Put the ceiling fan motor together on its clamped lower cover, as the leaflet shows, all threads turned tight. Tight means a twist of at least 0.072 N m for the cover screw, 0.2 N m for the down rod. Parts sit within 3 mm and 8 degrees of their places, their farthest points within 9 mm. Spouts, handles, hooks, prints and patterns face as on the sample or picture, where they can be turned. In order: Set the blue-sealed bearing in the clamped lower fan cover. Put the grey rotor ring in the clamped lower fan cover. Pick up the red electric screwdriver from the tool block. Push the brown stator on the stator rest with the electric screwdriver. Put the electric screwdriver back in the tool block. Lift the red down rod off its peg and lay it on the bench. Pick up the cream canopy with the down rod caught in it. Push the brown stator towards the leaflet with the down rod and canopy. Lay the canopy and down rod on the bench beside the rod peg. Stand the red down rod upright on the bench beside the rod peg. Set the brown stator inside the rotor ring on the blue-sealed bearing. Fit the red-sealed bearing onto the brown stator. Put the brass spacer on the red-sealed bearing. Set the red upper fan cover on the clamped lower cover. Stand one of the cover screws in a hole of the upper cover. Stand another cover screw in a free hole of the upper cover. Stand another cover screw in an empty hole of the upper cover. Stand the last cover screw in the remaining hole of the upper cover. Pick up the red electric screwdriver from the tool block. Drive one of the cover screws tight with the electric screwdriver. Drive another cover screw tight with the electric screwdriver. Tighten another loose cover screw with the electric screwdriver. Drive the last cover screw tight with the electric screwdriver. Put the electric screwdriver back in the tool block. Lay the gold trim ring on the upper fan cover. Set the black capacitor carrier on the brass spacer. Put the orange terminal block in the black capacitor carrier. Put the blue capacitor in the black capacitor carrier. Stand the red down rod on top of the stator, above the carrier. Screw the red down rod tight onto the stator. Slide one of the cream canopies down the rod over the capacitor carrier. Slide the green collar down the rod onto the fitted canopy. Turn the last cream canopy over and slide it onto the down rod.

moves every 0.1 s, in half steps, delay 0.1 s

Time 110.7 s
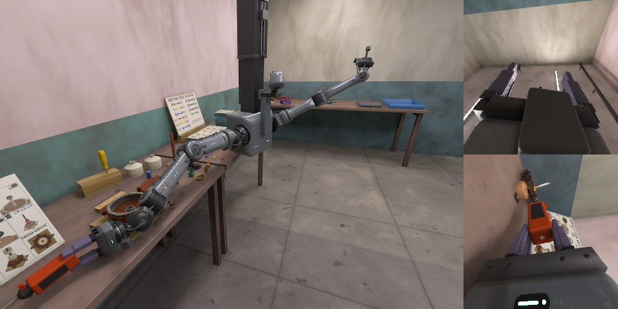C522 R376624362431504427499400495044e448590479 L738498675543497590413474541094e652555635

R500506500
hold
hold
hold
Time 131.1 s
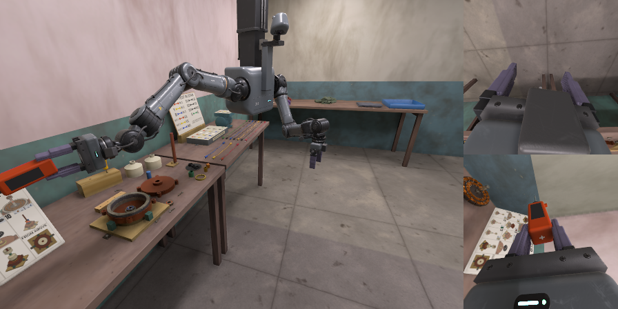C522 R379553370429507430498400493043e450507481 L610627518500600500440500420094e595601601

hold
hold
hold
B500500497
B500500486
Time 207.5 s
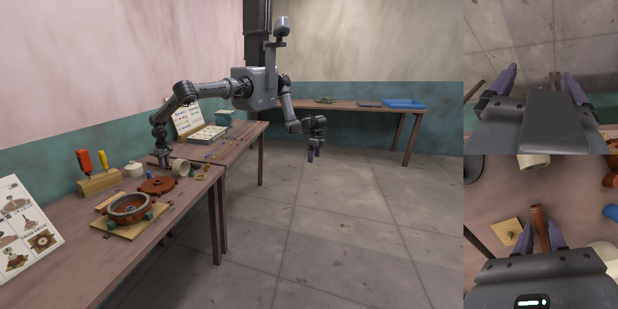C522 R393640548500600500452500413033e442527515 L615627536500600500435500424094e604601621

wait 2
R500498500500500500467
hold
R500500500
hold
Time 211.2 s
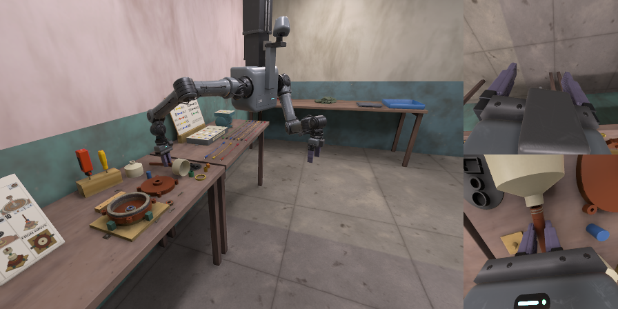C522 R401632539514599493453500412020e443522514 L615627536500600500435500424094e604601621

R503500499
R503502499
R501504498
R500504500
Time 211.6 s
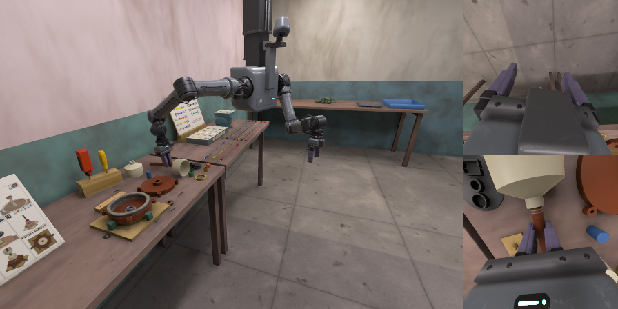C522 R401633539514599493453500412020e444522514 L615627536500600500435500424094e604601621

R500504500
R500506500
R503504499
R508500496
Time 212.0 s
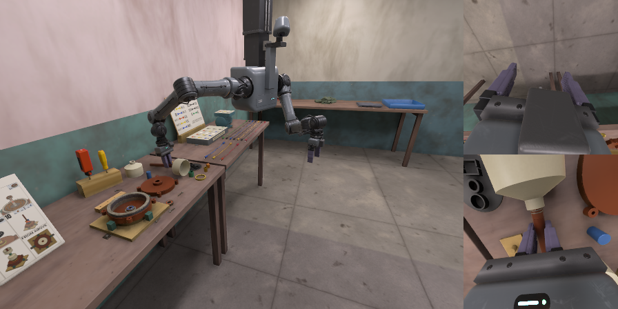C522 R401634539514599493453500412020e443522514 L614627536500600500435500424094e604601621

R508498494
R508498494
R505498497
R503498499
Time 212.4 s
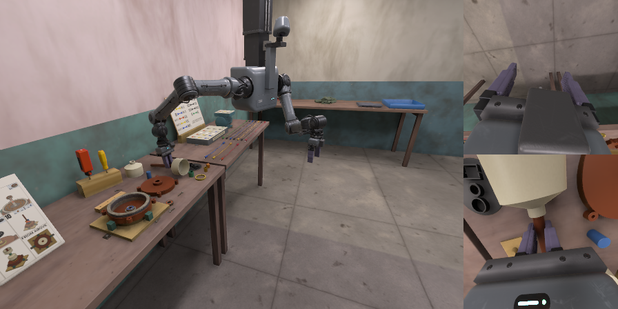C522 R403634538514599493453500412020e444521513 L615627536500600500435500424094e604601621

hold
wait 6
R500500500500500500516
hold
hold
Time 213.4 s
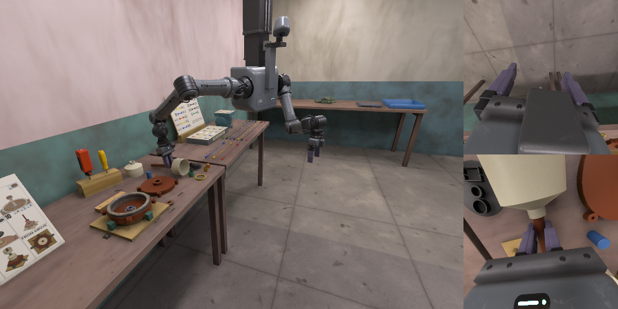C522 R404634538514599493453500412020e444521513 L615627536500600500435500424094e604601621

hold
hold
hold
R500488500
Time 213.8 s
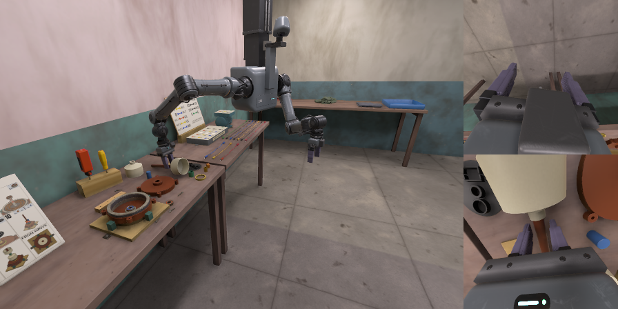C522 R404634538514599493453500412036e444520513 L614627536500600500435500424094e604601621

R500468500
R500450500
R501444498498502499500
R503440497495508503500e514460496
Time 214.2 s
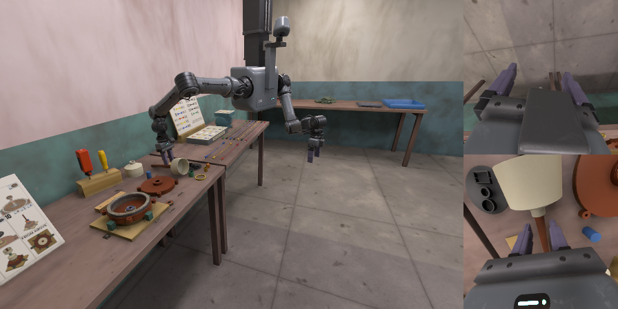C522 R404624538514599492452500412036e447515512 L614627536500600500435500424094e604601621

R507438492489520507500
R508434488484528510514
R510432488482530511500
R510432488482530509500
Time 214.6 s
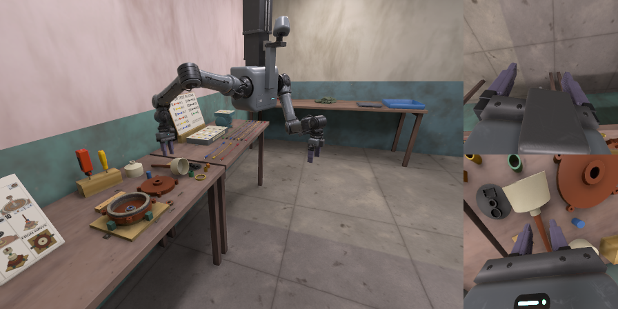C522 R405610535504598480437487423036e452505510 L615627536500600500435500424094e604601621

R511432487483528507500e523444505
R508446488484524505500e517444514
R506474494488516505500
R503494497493510502500
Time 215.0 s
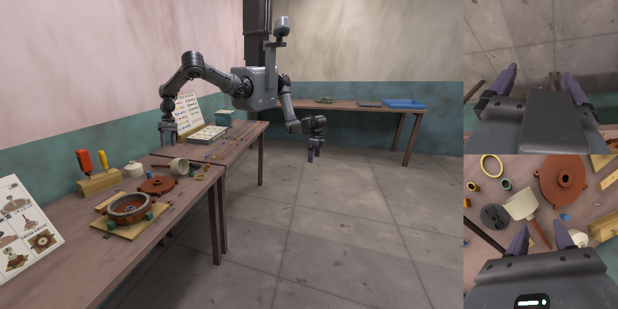C522 R407599533495595469426475438050e456495512 L614627536500600500435500424094e604601621

hold
hold
R500500500
hold
B504501503
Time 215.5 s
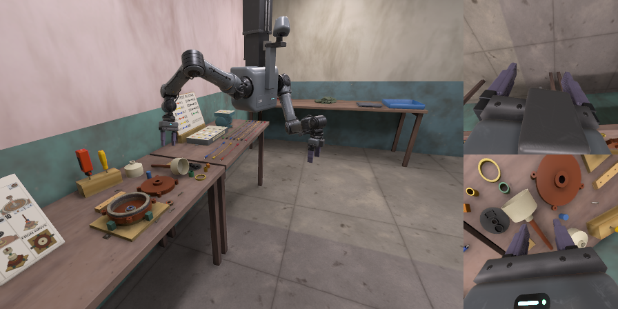C522 R407599533494594468425474440050e455495512 L614627536500600500435500424094e604601621

B514504513
B529509526
B542513538
B550515546
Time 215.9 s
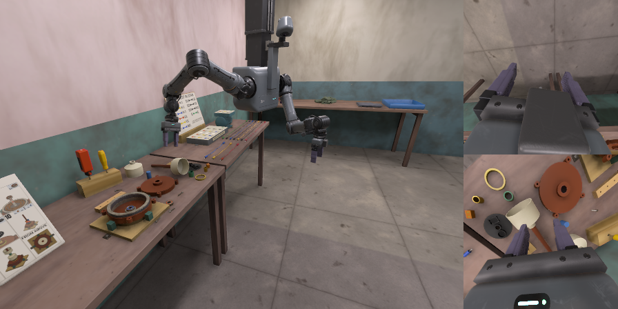C522 R419598522496594468428474435050e474495501 L626627537500600500440500420094e615601620

B552516549
B550516546
B544514540
B533510530
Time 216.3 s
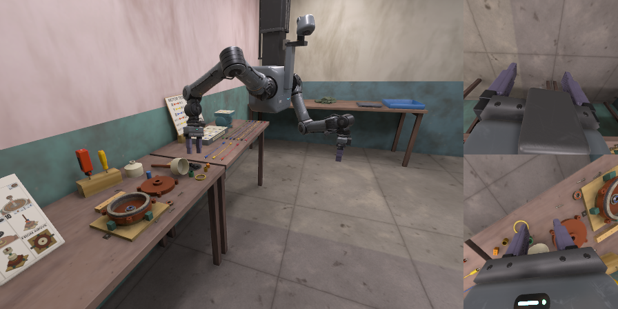C522 R458599496501594467438475426050e513495483 L661627540500600500452500412094e636601621

B518506517
hold
hold
hold
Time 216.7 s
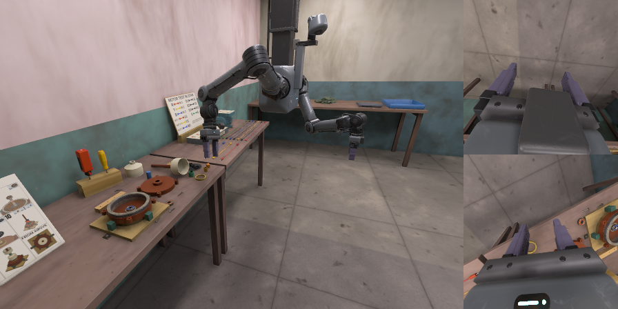C522 R470599489502595467441475423050e522495480 L671627542500600500456500410094e640601621

hold
hold
hold
hold
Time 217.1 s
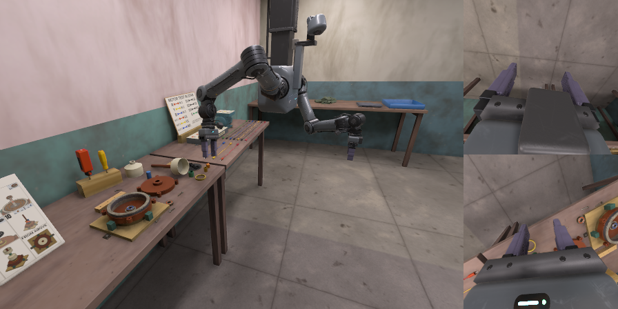C522 R470599489502594467441475423050e521495481 L670627542500600500455500410094e640601621

hold
hold
R497502501502510501500
R492504504506520502500
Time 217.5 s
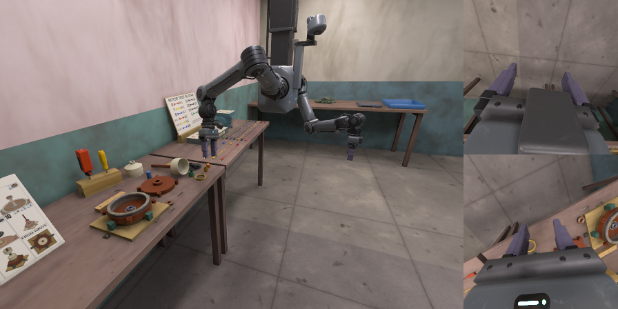C522 R470599489502595467441475424050e522494480 L670627542500600500455500410094e640601621

R489508509507528504500
R486512512506532506500
R482512515506536506500
R482512515506536506500
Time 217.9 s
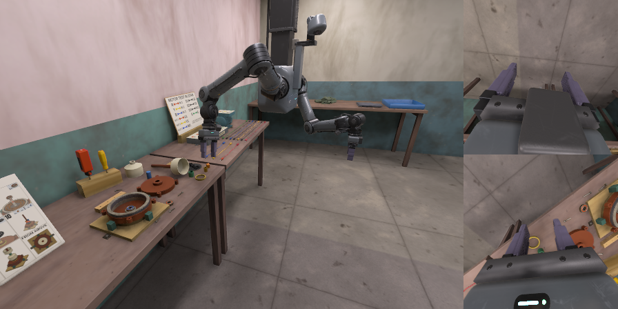C522 R467601491492596473426476437050e525493480 L670627542500600500455500410094e640601621

R483512514506536508500
R483512514504536508500
R483512514502536507500
R483512514503536509500
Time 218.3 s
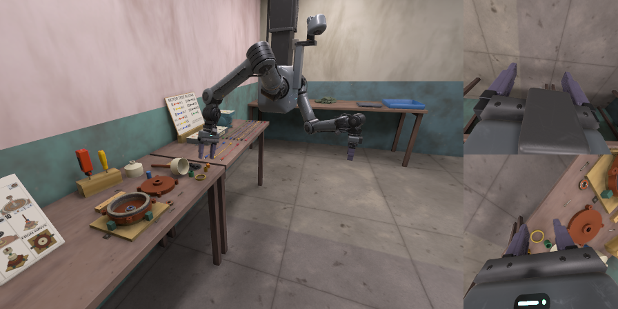C522 R463604495480596480413474459050e528492479 L670627542500600500455500410094e640601621

R483510514503536511500
R483510514501536511500
R483512514499536510500
R482512515499536510500
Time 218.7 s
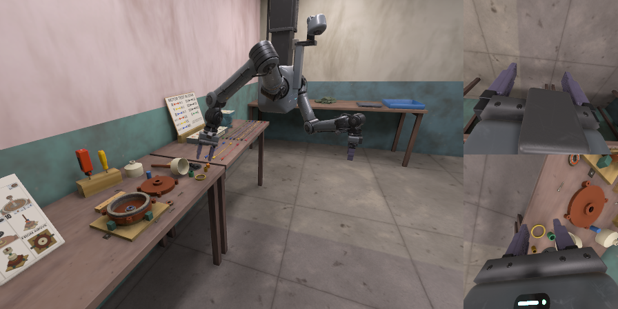C522 R459606497469594488407467484050e531492478 L670627542500600500455500410094e640601621

R482510515498534512500
R483510514496534513500
R485510514496534513500
R485510514496534513500
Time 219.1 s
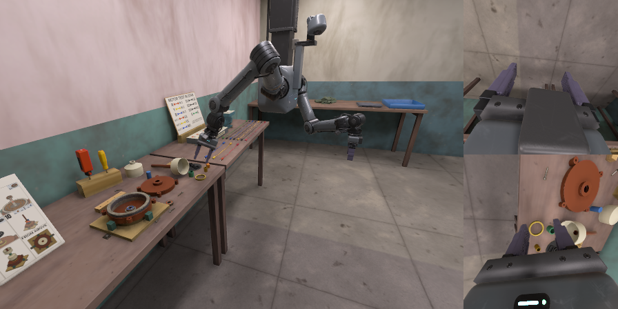C522 R455609501458591495410459510050e532492478 L670627542500600500455500410094e640601621

R483510514495534515500
R483512514493534517500
R485510514493534517500
R485510514493532517500
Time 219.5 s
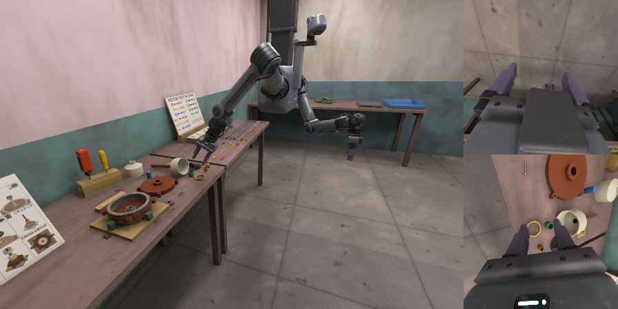C522 R452611504448585504421450535050e531494477 L670627542500600500455500410094e640601621

R483510514491532516500
R483510514490532518500
R485510514490530520500
R485510514490530520500
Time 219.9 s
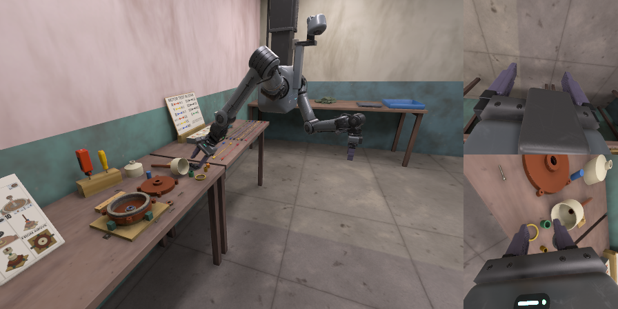C522 R448613507439578512439444556050e529498476 L670627542500600500455500410094e640601621

R485510514488530519500
R485510514488528519500
R485508514487528521500
R485508514486528523500
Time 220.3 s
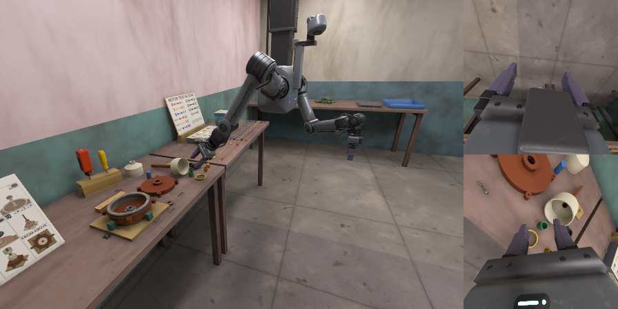C522 R445615510431570519462443572050e526502476 L670627542500600500455500410094e640601621

R483510514486526523500
R485510514484524522500
R485508514484524522500
R485508514484524524500
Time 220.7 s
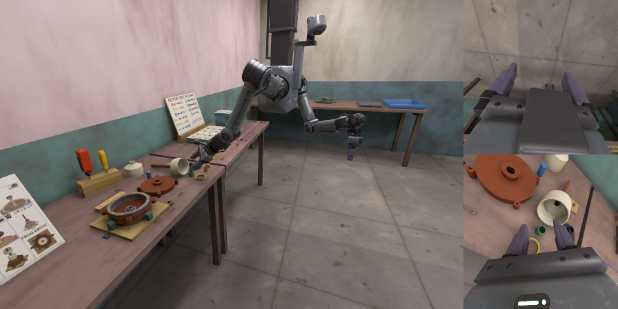C522 R441617513425560526487447584050e522509475 L670627542500600500455500410094e640601621

R485510514484524524500
R485510514484522524500
R485508514483520526500
R485508514483520526500
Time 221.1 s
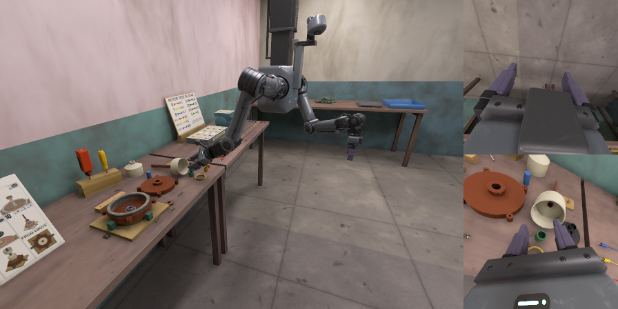C522 R438619516420549534512458590050e517517476 L670627542500600500455500410094e640601621

R486508512483520526500
R486508512483518528500
R488508513483516528500
R487508515483516528500
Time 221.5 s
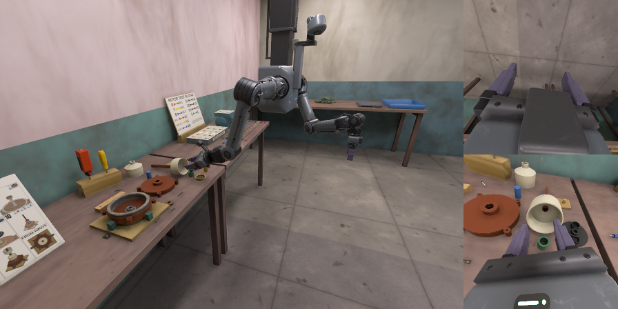C522 R435621519416537540532475591050e513527477 L670627542500600500455500410094e640601621

R488510513481516527500
R489512509481514527500
R492514506487508521500
R496516505494504513500
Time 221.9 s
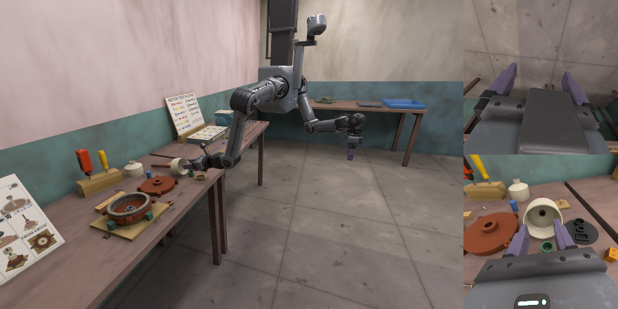C522 R432623522414525545546496589050e509536480 L670627542500600500455500410094e640601621

R499512502496502505500
R500506500497502501500
R500502500499500502500
hold
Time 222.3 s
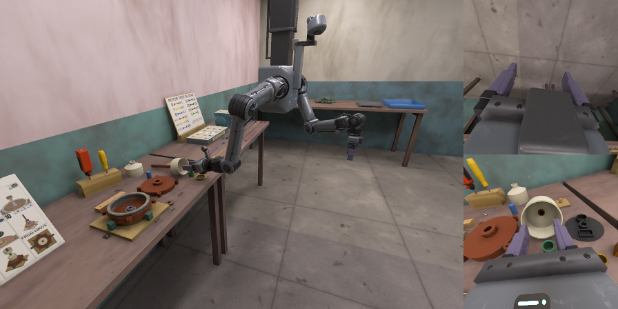C522 R432625522414523546547500588050e508539481 L670627542500600500455500410094e640601621

hold
hold
hold
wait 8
R490504505500500500508
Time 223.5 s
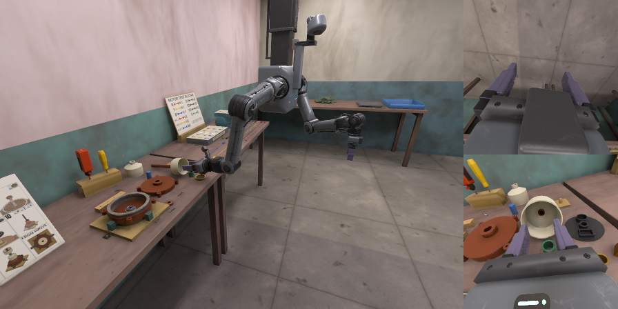C522 R432626522414522546547500588050e508539481 L670627542500600500455500410094e640601621

R482506511
R476508516
R474510517
R474508517
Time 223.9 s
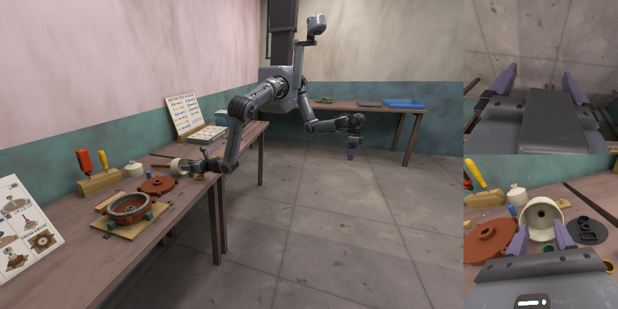C522 R428627525414522546547500588051e507542482 L670627542500600500455500410094e640601621

R475506513
R480504510
R487504508499498497536
R492502504
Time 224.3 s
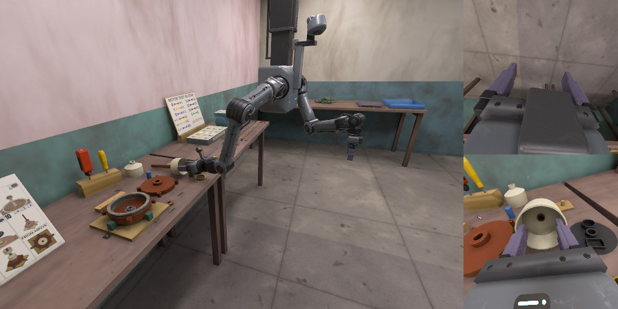C522 R423628528414523546547500588065e505544483 L670627542500600500455500410094e640601621

R497500501500500500500
hold
hold
hold
hold
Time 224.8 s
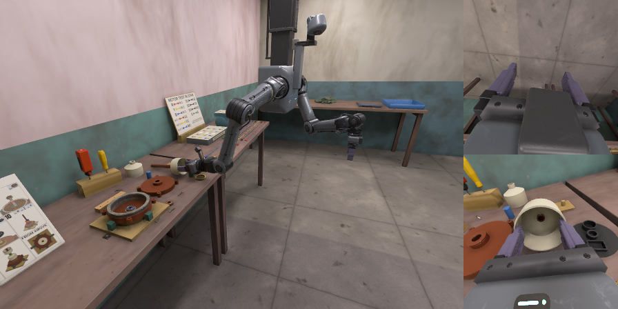C522 R423628528414523545546500589071e505544483 L670627542500600500455500410094e640601621

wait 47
R498502499
R497502501
hold
hold
hold
hold
R496494501499500497500
R495484503496500492500
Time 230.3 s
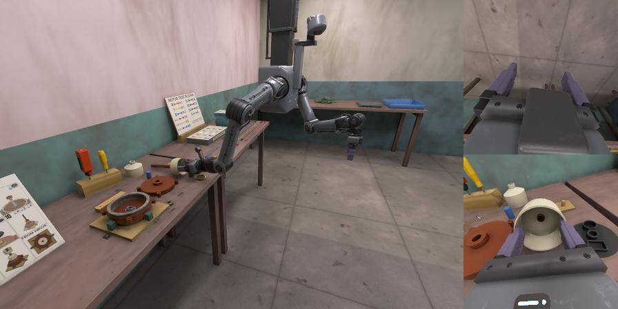C522 R422628528414524545547500589071e506543483 L670627542500600500455500410094e640601621

R492474504494500487500
R491470503494500487500
R493474502493500489500
R495480503496500492500
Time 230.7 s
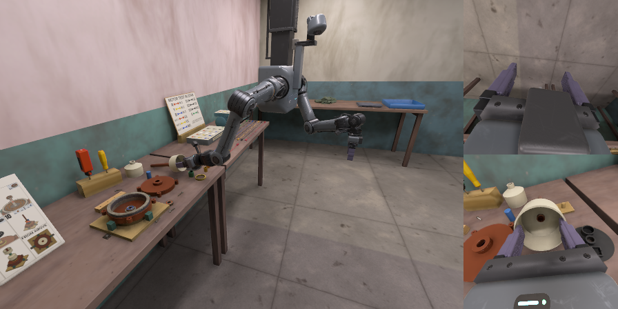C522 R421622529417533544547500588071e509533480 L670627542500600500455500410094e640601621

R497490501501500498500
R500500500505500506500
R501506498506500513500
R502508501507500517500
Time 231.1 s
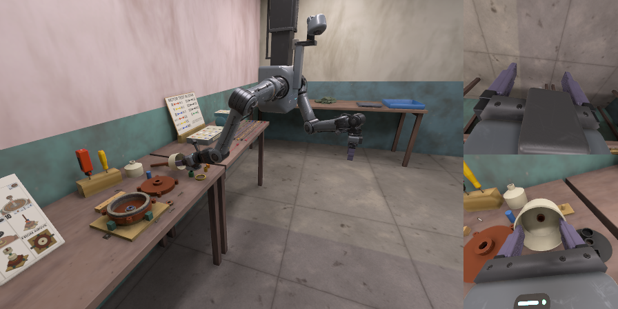C522 R420622529416530545547500588071e508535480 L670627542500600500455500410094e640601621

R502508501509500518500
R500506500509500518500
R501506498508500515500
R500502500506500513500
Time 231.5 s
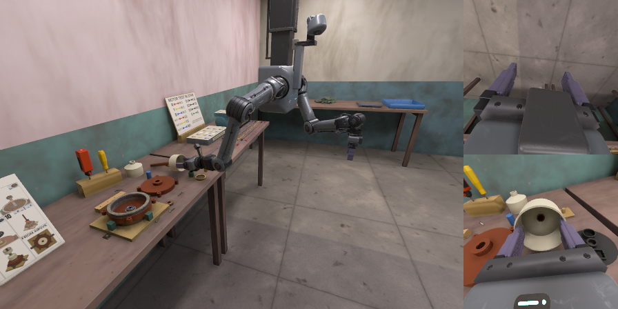C522 R421624529413517546547500588071e505543483 L670627542500600500455500410094e640601621

R500496500503498509500
R501490498504498508500
R500492500
R500496500
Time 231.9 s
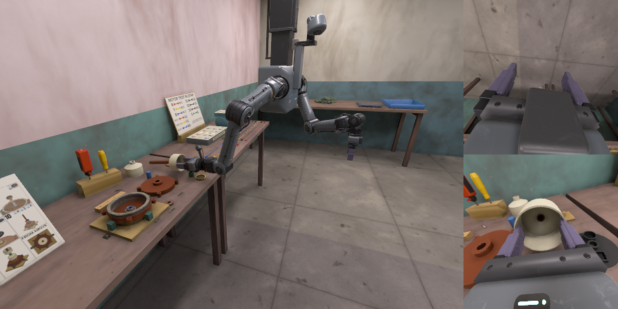C522 R421623529412512546546500589071e505546484 L670627542500600500455500410094e640601621

R500496500501500503500
hold
hold
hold
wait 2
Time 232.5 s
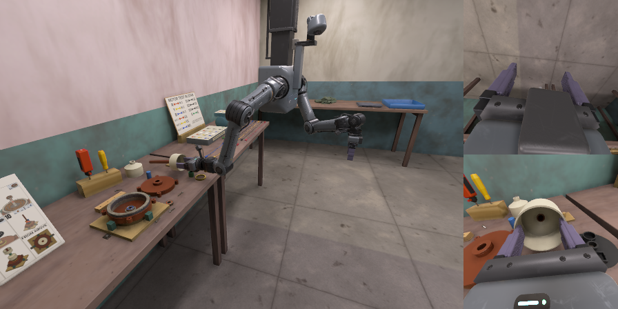C522 R421622529412512546546500589071e505546484 L670627542500600500455500410094e640601621

hold
hold
hold
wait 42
R499474497501496503500
